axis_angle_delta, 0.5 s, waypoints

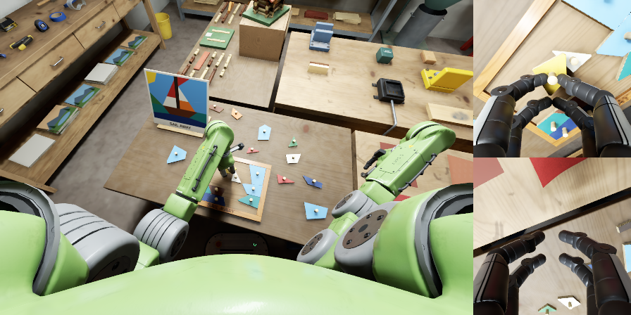R 382 -539 111, 0 0 -100, -81 58 0, 17, tips 18 -17 146, 18 17 147, -18 17 146, -18 -17 146. L 413 52 75, -1 -1 -100, -88 -47 1, 9, tips 18 13 146, 18 -12 146, -18 -7 144, -18 8 144. Base. Head 0 62. Camera 96 -2 778, 47 0 -88, 0 -100 0

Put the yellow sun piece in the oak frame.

right position: 0.0 0.0 0.0; rotation: -0.92 0.38 0.00 0.1; thumb: 0.0 0.0 0.0; index: 0.0 0.0 0.0; middle: 0.0 0.0 0.0; ring: 0.0 0.1 0.0
left position: 6.4 9.3 -0.7; rotation: 0.04 -0.03 1.00 16.4; gripper: 0.0; thumb: 0.0 -0.4 -0.1; index: 0.0 0.6 -0.2; middle: 0.0 0.1 0.0; ring: 0.0 -0.1 0.0
base: 0.0 0.0 0.0
head: 0.1 -0.2
